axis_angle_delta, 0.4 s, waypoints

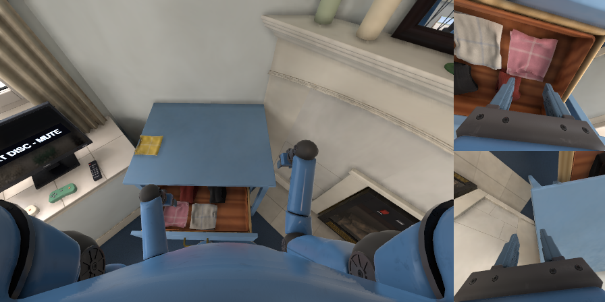R 489 -276 287, 27 0 -96, 0 100 0, 44. L 347 294 141, 12 0 -99, -2 100 0, 58. Base. Head 0 56. Camera 101 0 987, 56 0 -83, 0 -100 0

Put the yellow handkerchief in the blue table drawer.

right position: 0.0 0.0 0.0
left position: -0.1 0.1 0.0; gripper: 5.5
base: 0.0 0.0 0.0
